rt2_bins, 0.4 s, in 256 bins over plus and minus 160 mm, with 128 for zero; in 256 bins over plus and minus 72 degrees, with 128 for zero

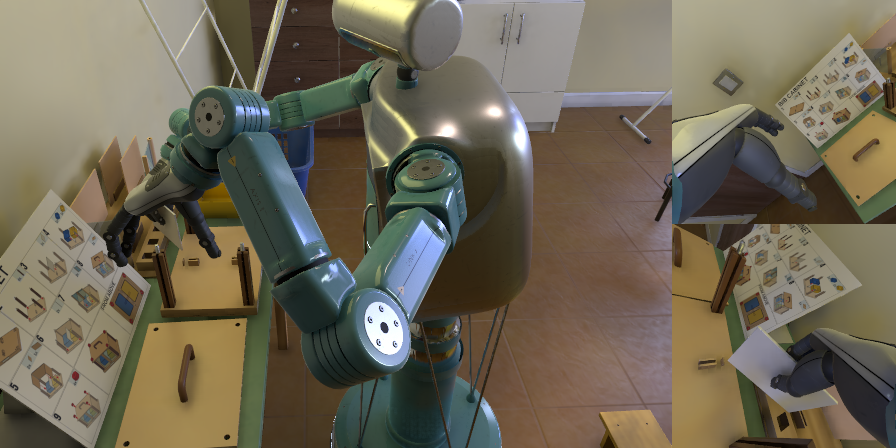R 616 -162 855, 1 1 -100, 77 64 2, 0, tips 16 40 125, 24 54 125, 8 53 126. L 449 347 1139, 0 0 -100, -100 0 0, 96, tips 15 12 123, 21 -106 124, 4 -106 125. Base. Camera 246 951 1597, -2 -82 -57, -100 3 -1

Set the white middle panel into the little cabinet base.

0 95 147 128 129 127 157 255 128 128 128 128 128 128 128 128 128 128 128 128 128 128 128 0 128 128 128 128 128 128 128 128 128 128 128 128
